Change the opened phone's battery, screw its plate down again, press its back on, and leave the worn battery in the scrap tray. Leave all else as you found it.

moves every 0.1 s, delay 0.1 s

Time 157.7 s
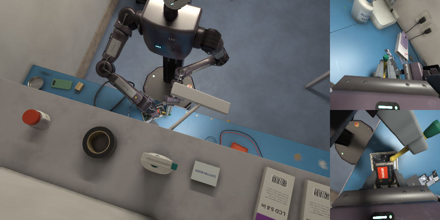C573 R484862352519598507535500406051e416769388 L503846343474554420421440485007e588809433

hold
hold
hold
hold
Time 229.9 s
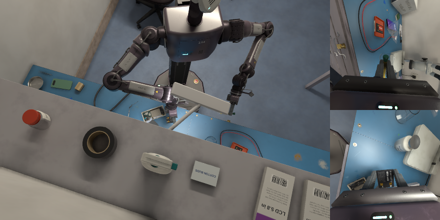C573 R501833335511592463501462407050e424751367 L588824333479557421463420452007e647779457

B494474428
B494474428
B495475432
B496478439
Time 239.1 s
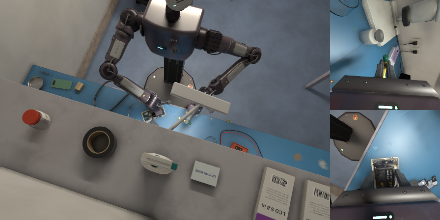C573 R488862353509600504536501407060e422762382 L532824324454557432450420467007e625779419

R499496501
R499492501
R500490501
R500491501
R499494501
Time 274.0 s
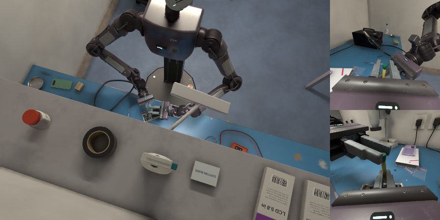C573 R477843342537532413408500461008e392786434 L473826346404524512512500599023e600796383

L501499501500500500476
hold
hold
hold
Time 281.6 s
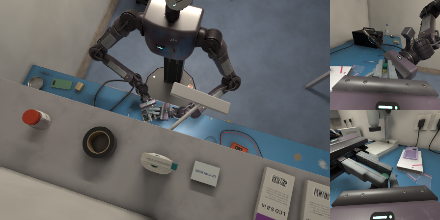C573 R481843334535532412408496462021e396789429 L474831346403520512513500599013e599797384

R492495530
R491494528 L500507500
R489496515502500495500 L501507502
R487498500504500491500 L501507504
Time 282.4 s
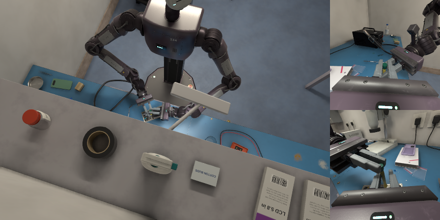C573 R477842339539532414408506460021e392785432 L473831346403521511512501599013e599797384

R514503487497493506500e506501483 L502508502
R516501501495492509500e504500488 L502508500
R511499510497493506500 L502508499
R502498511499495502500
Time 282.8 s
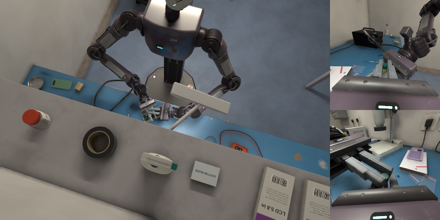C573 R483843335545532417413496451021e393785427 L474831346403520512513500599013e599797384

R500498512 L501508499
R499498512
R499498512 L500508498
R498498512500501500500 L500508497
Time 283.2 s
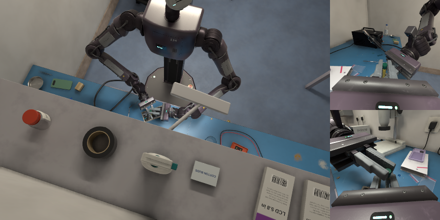C573 R481842338548532418415495448021e391783430 L474831346403520513513500599013e599797383

R498498510500506500500
R499499509500511500500 L501508497
R499499509500514500500
R499499509500513500500
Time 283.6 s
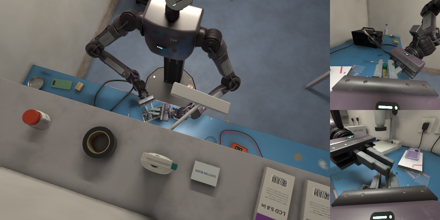C573 R479842341537532413409494459021e393787432 L474831345403520513514500599013e598797383

R499499509500504500500 L501507500
R498499510501495499500 L501507503
R491498518501495497500e485483510 L500504504
R486496525501498495500 L500502503
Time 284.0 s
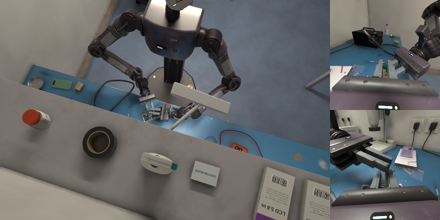C573 R477842344535533412408496462020e391785435 L474831346403521512512501599013e599797384

R489496517 L500502503
hold
R501500501500500500500
hold
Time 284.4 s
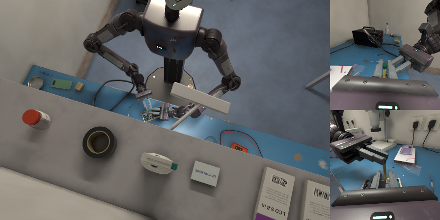C573 R474841350537532413408500461020e389782439 L474831346403522512512501599013e599797384

hold
hold
hold
hold
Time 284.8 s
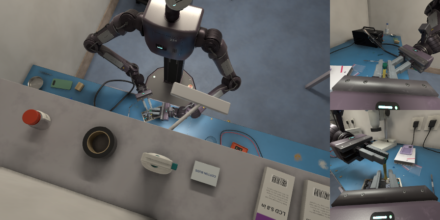C573 R474841350536532413408500461020e389782439 L474831346403522512512501599013e599797384

L501498503500500500500
R501499503 L501496506498500500500
R499499508 L499495509
R496500513 L496497512
R494500515 L494498515
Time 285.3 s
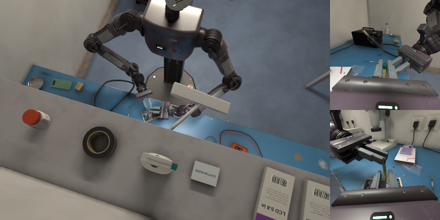C573 R473841352537532413408500461020e388782441 L473830349403522511512502599013e600797385

R493499515 L494498515
R495499512 L496500512
R498500508 L497501508
R500500504
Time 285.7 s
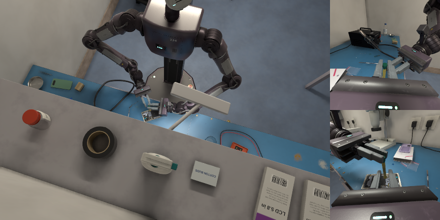C573 R471841357536532413408500461020e387780444 L471830354403522511512502599013e600798387

R500500501
hold
hold
hold
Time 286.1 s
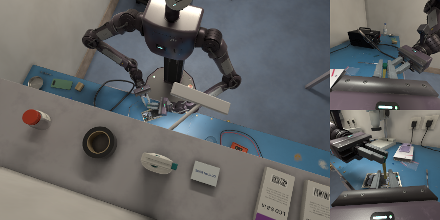C573 R470841357537532413408500461020e387780444 L470830354403522511512502599013e600798387

hold
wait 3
L501500500
L501501500501500500500
L501502500
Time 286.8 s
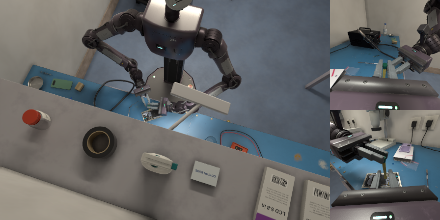C573 R470841357536532413408500461020e387780444 L471831354403522511512502599013e600798387

hold
L500501501
hold
hold
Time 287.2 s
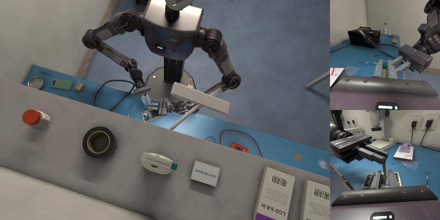C573 R470841357536532413408500461020e387780444 L471831354403522511512502599013e600798387

hold
hold
hold
hold
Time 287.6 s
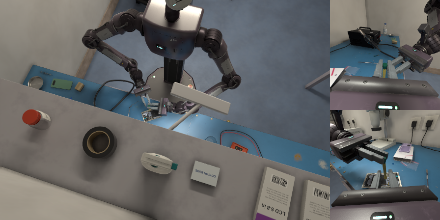C573 R470841357536532413408500461020e387780444 L471831354403522511512502599013e600798387

hold
R502500496 L501503501
R504501492501500499500 L501505501
R501501489502500497500 L501506501500500500500
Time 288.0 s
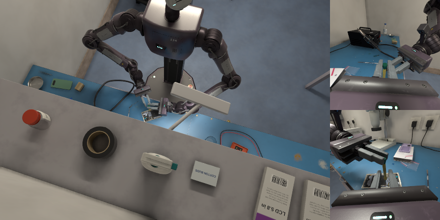C573 R471841356537532413408500461020e387780443 L471831354403521511512502599013e600798387

R497501487502500496500 L502506502
R501502481501500497500 L502507503
R506503475
R508504471e509509478
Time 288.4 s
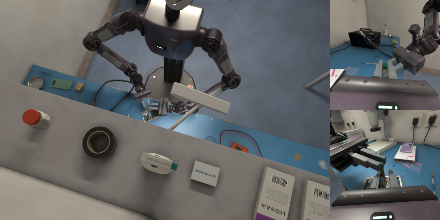C573 R474842347539532414408505461021e389782439 L470831354403520511512502599013e599799387

R509504473500501501500
R512503486498501506500 L502507502
R513501502497500510500 L502507500
R507498517497500507500 L502507499
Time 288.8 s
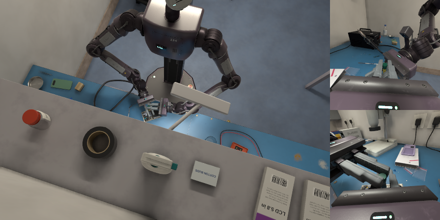C573 R478843342536533412408497461021e393786432 L470831354403519512512502599013e599799387

R496496525
R493495530
R492494529500499499500
R489496516502499494500 L500507502
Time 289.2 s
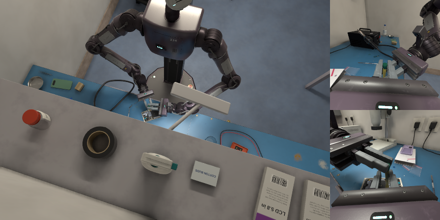C573 R474842352535533412408495462021e389784439 L471831353403520512512502599013e599798387

R487498500504500490500 L501507504
R493501485 L502507505
R505503477501499498500e505504483 L502508504
R509504473500498500500e506505478
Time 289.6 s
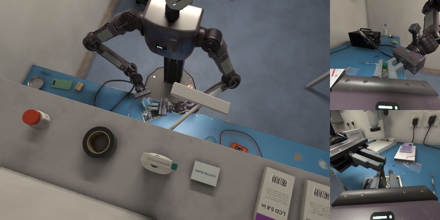C573 R473842348539532414408505460021e388782438 L470831354403520511512503599013e599799388

R511504474500496501500
R514503488498493506500 L502508501
R517501502495492509500 L502508499
R512499509496493506500
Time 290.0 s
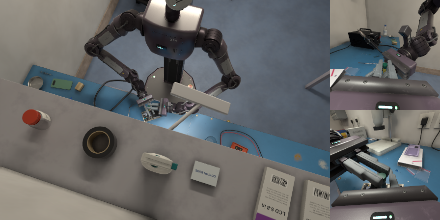C573 R480843343545532417413496451021e391783432 L471831353403519512512502599013e599799387

R502498511499495502500 L502508500
R500498513
R499497513 L501508499
R499498512500499500500 L500508498
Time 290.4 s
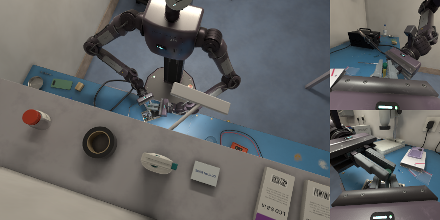C573 R478842346547532418414495448021e389781434 L471831353403520512513502599013e599799387

R499498512500500500500 L500508497
R499498511500506500500 L501508497
R498499510500511500500 L501508497
R499499510500514500500
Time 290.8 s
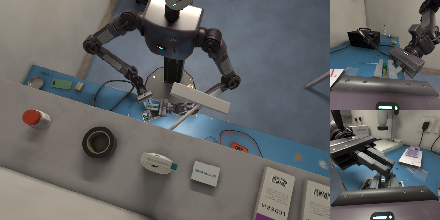C573 R476842348540532414410495456021e389783436 L471832353403519513513502599013e599799386

R499499510500514500500
R500499509501505500500 L501507501
R498499510501495499500 L501506504
R492498518501494497500e487482510 L501504504
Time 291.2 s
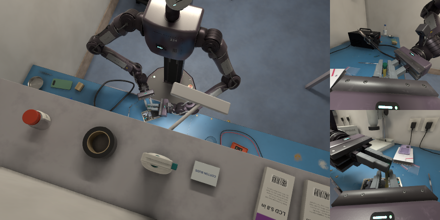C573 R474842352535533412408496462020e390784439 L471832353403520511512503599013e599799387

R486496525501498495500e487481515 L501502503
R489496518
R497499507500500499500 L501501503
hold
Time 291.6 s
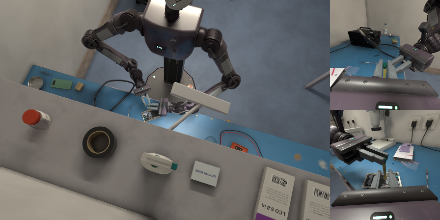C573 R471841358537532413408500461020e386779443 L471832354403521511512502599013e600798387

hold
R500499500
hold
hold
hold
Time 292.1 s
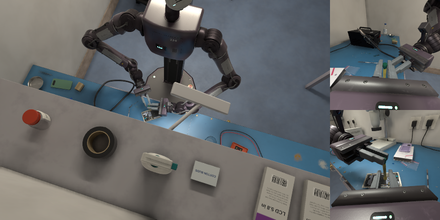C573 R471841358537532413408500461020e386779443 L471832354403521511512502599013e600798387

hold
hold
R502500502 L502498502499500501500
R502500503 L503495503498500502500
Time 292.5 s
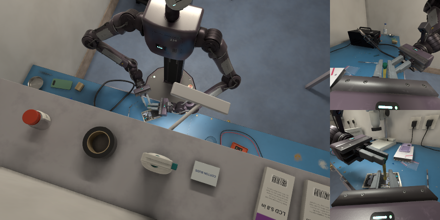C573 R471841358537532413408500461020e387779443 L471832354403521511512502599013e600798388

R501499502 L501495501
R499499499 L498498499
hold
R499500500
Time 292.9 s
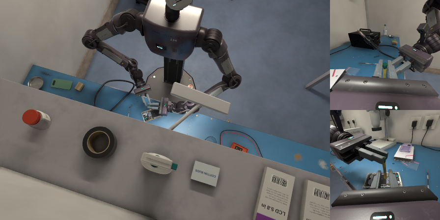C573 R471841357537532413408500461020e386779443 L471831354403520511512504599013e600798388

hold
hold
hold
hold
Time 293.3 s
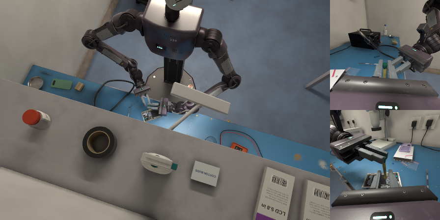C573 R470841358537532413408500461020e386779443 L471831354403520511512504599013e600798388

hold
hold
L501500501
L501501501499500501500
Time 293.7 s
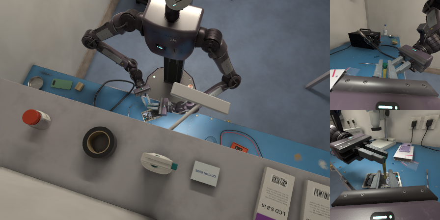C573 R470841358537532413408500461020e386779443 L471831354403520511512504599013e600798388

L500502501
L500502501
hold
hold
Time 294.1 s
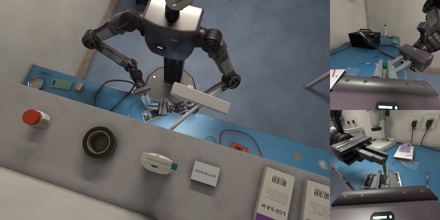C573 R470841358537532413408500461020e386779443 L471832354402519511512505599013e600799388

hold
hold
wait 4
L501499501
L501498501
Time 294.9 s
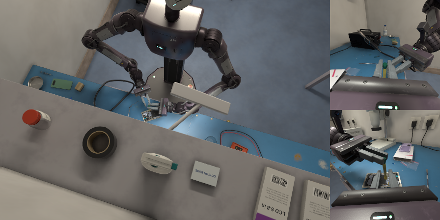C573 R470841358537532413408500461020e386779443 L471831354402519511512505599013e600798388

L500497501
L500497501
hold
L501500501
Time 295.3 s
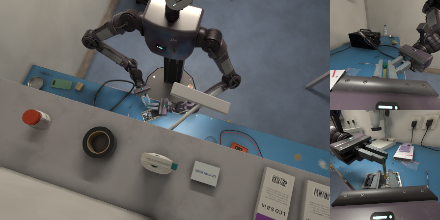C573 R470841358537532413408500461020e386779443 L471831354402519511512505599013e600798388

L501502501
L500503501
L500501501
hold
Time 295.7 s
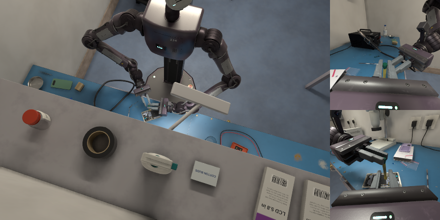C573 R471841358537532413408500461020e386779443 L471832354402519511512505599013e600798388

hold
hold
hold
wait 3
R503500496 L501503501
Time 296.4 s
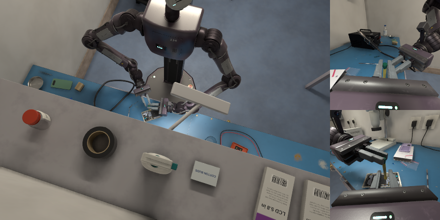C573 R471841357537532413408500461020e386779443 L471832354402519511512505599013e600799388

R504501492 L501505500
R501501489501500498500 L501506501500500499500
R497501488502500496500 L501507502
R499501489502500496500 L501508503
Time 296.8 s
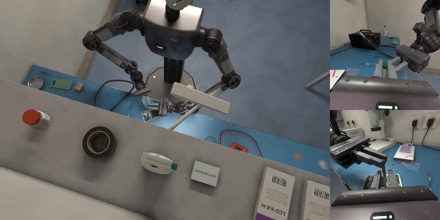C573 R471841353538532414408504461021e387780441 L471832354402518510512505599013e600799388

R501501490
R502501489 L502508504
R502500489
R502500488
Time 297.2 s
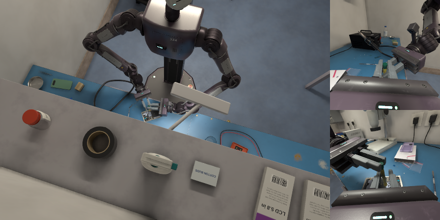C573 R473842349539533414408506461021e388781439 L471832354402517510511506599013e599799388

R502501488
R501501489
R501500489
R501500489
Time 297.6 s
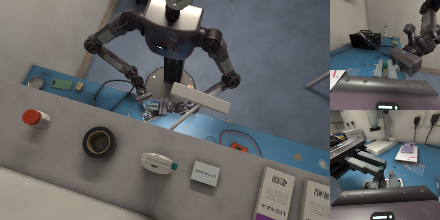C573 R474843346539533414408506461021e390783436 L471832354402517510511506599013e599799388

R502500488
R503501488499498500500
R505501491499495501500
R510500498498493506500 L502508503
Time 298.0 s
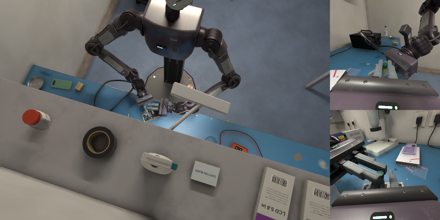C573 R477843342542532415410505458021e391784433 L471832353402517510511506599013e599799388

R515499505496492509500 L502508501
R511499511497493506500e498497496 L501508499
R502499511499495502500 L501508499
R499498513
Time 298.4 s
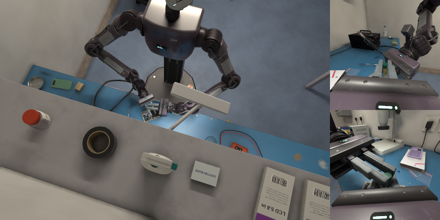C573 R480843344547532418414495449021e390782432 L471832354402517512513505599013e599799388

R498498514 L501508497
R498499514500499500500 L501508497
R499499513500500500500 L501508496
R499499511500506500500
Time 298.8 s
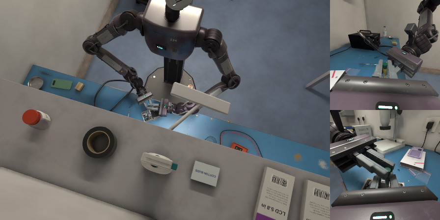C573 R477842347547532418414495449022e388780435 L471832353402517512513505599013e599799387

R498499510500511500500
R498499510500514500500
R499499510500514500500
R499500509500505499500 L501507500
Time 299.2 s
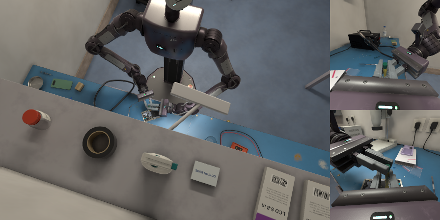C573 R475842349530532410406494466021e392786437 L471832353402517512513505599013e599799387

R498499510500495499500 L501506503
R492498518501494497500 L500504503
R486496525502498495500 L500502503
R489497518
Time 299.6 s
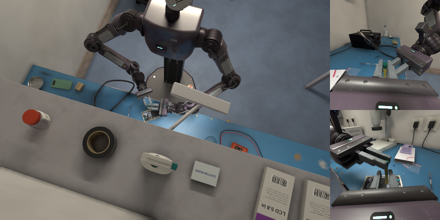C573 R472841356536533413408499461020e387781442 L471832353402518511512506599013e600799388

hold
hold
hold
R500500501
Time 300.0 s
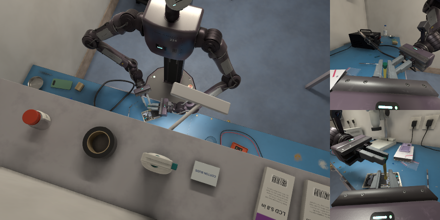C573 R471841357536533413408500461020e386780444 L471832354402519511512505599013e600799388

hold
hold
hold
L501501501
hold
